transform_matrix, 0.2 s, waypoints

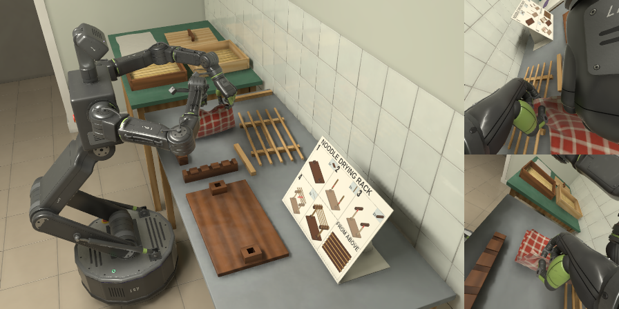R 427 -67 154, 0 0 -100, 20 98 0, 0, tips 18 41 105, 19 55 107, 7 45 63, -10 43 56, -22 42 51. L 563 -71 156, 0 0 -100, -46 89 0, 0, tips 18 -39 106, 19 -54 108, 7 -45 63, -10 -43 56, -22 -42 51. Base. Camera 61 -1750 1166, 24 77 -59, 95 -32 -3
right matrix: -0.979 0.202 -0.001 0.427 0.202 0.979 -0.002 -0.067 0.000 -0.002 -1.000 0.154; gripper: 0.000; thumb: 0.018 0.041 0.105; index: 0.019 0.055 0.107; middle: 0.007 0.045 0.063; ring: -0.010 0.043 0.056; little: -0.022 0.042 0.051
left matrix: -0.889 -0.457 0.001 0.563 -0.457 0.889 0.004 -0.071 -0.003 0.003 -1.000 0.156; gripper: 0.000; thumb: 0.018 -0.039 0.106; index: 0.019 -0.054 0.108; middle: 0.007 -0.045 0.063; ring: -0.010 -0.043 0.056; little: -0.022 -0.042 0.051
base: 0.000 0.000 0.000

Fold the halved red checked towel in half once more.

right matrix: -0.979 0.202 -0.001 0.427 0.202 0.979 -0.005 -0.090 0.000 -0.005 -1.000 0.127; thumb: 0.019 0.045 0.103; index: 0.020 0.050 0.104; little: -0.021 0.042 0.051
left matrix: -0.889 -0.458 0.004 0.563 -0.458 0.889 0.002 -0.094 -0.005 0.000 -1.000 0.129; thumb: 0.019 -0.047 0.102; index: 0.020 -0.047 0.104; ring: -0.010 -0.044 0.056
